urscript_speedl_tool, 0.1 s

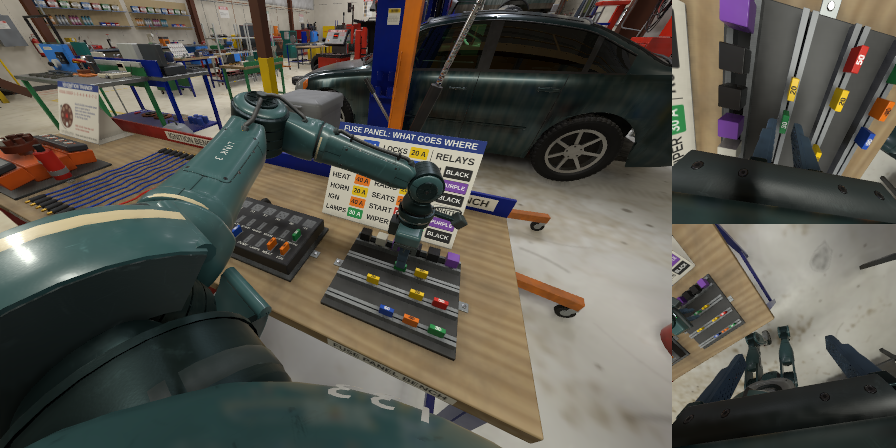R 395 45 44, 0 100 0, 73 0 -68, 110. L 160 419 369, 0 100 0, -42 0 -91, 22. Base. Head 43 40. Camera 485, 0 64 77, 100 0 0

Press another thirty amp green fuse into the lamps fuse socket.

speedl(in_tool([0.000, 0.000, 0.000, 0.00, 0.00, 0.00]), a=5) # right
rq_move(0) # right
speedl(in_tool([0.000, 0.000, 0.000, 0.00, 0.00, 0.00]), a=5) # left
rq_move(204) # left
set_base([0.000, 0.000, 0.00])
set_head([0.00, 0.00])
